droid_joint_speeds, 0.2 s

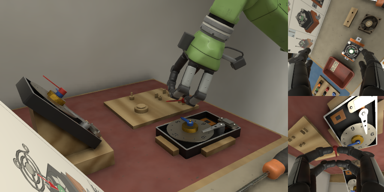R joints 30 -20 66 75 123 123 62, 451 -479 69, 19 -39 -90, 77 63 -11, 7, tips 18 -13 131, 18 10 131, -18 7 129, -18 -7 129. L joints -26 41 -4 100 123 144 152, 611 -56 148, 40 -19 -90, -92 -10 -38, 126, tips 18 74 147, 18 -74 147, -18 -74 147, -18 74 147. Torso joints 689. Camera 887 -235 273, -74 -57 -37, -60 80 -3

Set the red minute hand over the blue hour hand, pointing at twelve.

[-0.14, 0.05, -0.02, -0.03, 0.26, -0.14, -0.46, 1.00, 0.000, 0.000, 0.000, 0.000, 0.005, 0.000, 0.000, 0.007, 0.011, 0.000, -0.006, 0.007, 0.00, 0.00, 0.00, 0.00, 0.00, 0.00, 0.00, 0.00, 0.000, 0.000, 0.000, 0.000, 0.000, 0.000, 0.000, 0.000, 0.000, 0.000, 0.000, 0.000, 0.000]
